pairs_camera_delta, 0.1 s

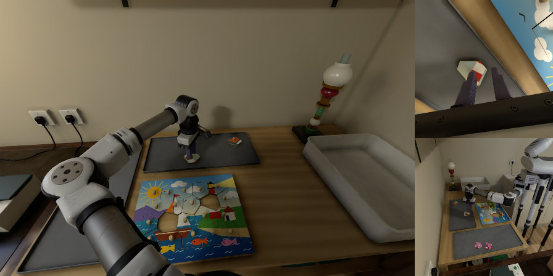R -68 66 704, 1 79 62, -36 58 -73, 27. Base. Camera 561, 0 -78 -62

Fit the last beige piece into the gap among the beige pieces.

position x=-3 y=-14 z=+29 rotation rx=+0.5 ry=+2.8 rz=+2.9 | base forward=+0 left=+0 turn_left=+0.0
